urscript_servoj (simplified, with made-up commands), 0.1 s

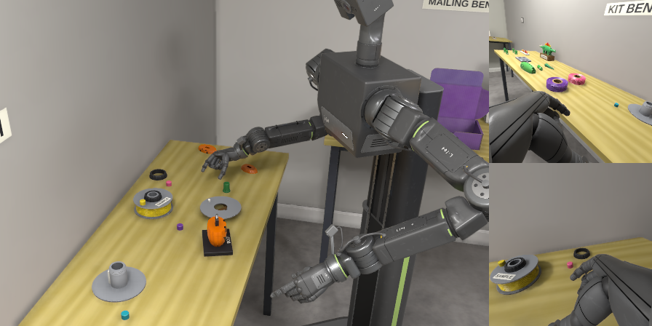R joints -34 25 13 117 5 -32 88, 397 -363 85, 61 39 -69, 54 -84 0, 46, tips 13 -1 104, 13 79 106, 5 37 63, -8 34 55, -18 33 50. L joints -65 77 22 120 -33 -15 165, 406 354 162, 43 -64 -64, -83 -56 0, 50, tips 13 3 105, 13 -82 105, 5 -37 62, -8 -34 55, -18 -32 50. Torso joints 867. Base. Camera 816 1270 1000, -28 -84 -46, -95 30 2
right: servoj([-0.5913, 0.4402, 0.2215, 2.0471, 0.0809, -0.5608, 1.5445])
right: rq_move(110)
right: set_thumb([0.013, -0.001, 0.104])
right: set_index([0.013, 0.079, 0.106])
right: set_middle([0.005, 0.037, 0.063])
right: set_ring([-0.008, 0.034, 0.055])
right: set_little([-0.018, 0.033, 0.050])
left: servoj([-1.1288, 1.3418, 0.3821, 2.0906, -0.5758, -0.2651, 2.8856])
left: rq_move(96)
left: set_thumb([0.013, 0.003, 0.105])
left: set_index([0.013, -0.082, 0.105])
left: set_middle([0.005, -0.037, 0.062])
left: set_ring([-0.008, -0.034, 0.055])
left: set_little([-0.018, -0.032, 0.050])
set_torso([0.867])
set_base([0.000, 0.000, 0.0000])

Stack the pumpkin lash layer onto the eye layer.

right: servoj([-0.5440, 0.2557, 0.4151, 1.9740, -0.0578, -0.6179, 1.6306])
right: rq_move(111)
right: set_ring([-0.008, 0.034, 0.056])
left: servoj([-1.1261, 1.3426, 0.3789, 2.0901, -0.5768, -0.2661, 2.8866])
left: rq_move(95)
set_base([0.000, 0.000, 0.0004])
